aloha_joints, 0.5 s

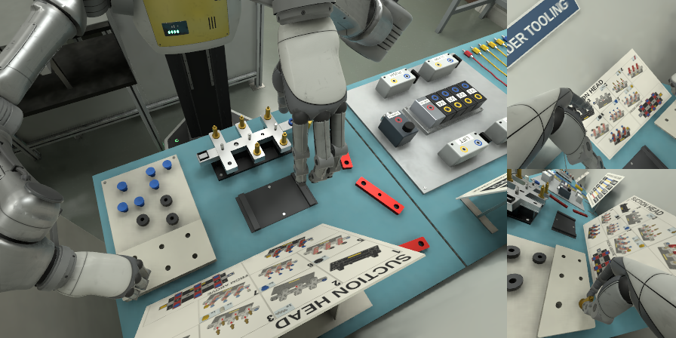R joints 66 50 -48 77 98 -71 -36, 754 -224 51, 0 0 -100, 34 94 0, 0, tips 17 39 134, 17 62 135, 7 47 74, -11 44 65. L joints 85 36 -37 98 57 -112 62, 694 91 326, 0 0 -100, -100 0 0, 104, tips 9 10 133, 25 -112 135, 7 -113 135, -11 -113 131. Torso joints 629. Base. Camera 911 -21 642, -50 13 -86, 25 97 0
[1.479, 0.637, -0.651, 1.719, 0.994, -1.950, 1.074, 1.00, 0.009, 0.010, 0.133, 0.025, -0.112, 0.135, 0.007, -0.113, 0.135, -0.011, -0.113, 0.131, 1.151, 0.864, -0.833, 1.336, 1.704, -1.238, -0.632, 0.00, 0.017, 0.039, 0.134, 0.017, 0.062, 0.135, 0.007, 0.047, 0.074, -0.011, 0.044, 0.065, 0.629, 0.000, 0.000, 0.000]

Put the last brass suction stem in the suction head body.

[1.479, 0.637, -0.651, 1.720, 0.994, -1.951, 1.074, 1.00, 0.009, 0.010, 0.133, 0.025, -0.112, 0.135, 0.007, -0.113, 0.135, -0.011, -0.113, 0.131, 1.176, 0.885, -0.820, 1.391, 1.708, -1.262, -0.571, 0.00, 0.017, 0.052, 0.129, 0.019, 0.049, 0.130, 0.007, 0.048, 0.068, -0.011, 0.045, 0.061, 0.629, 0.000, 0.000, 0.000]
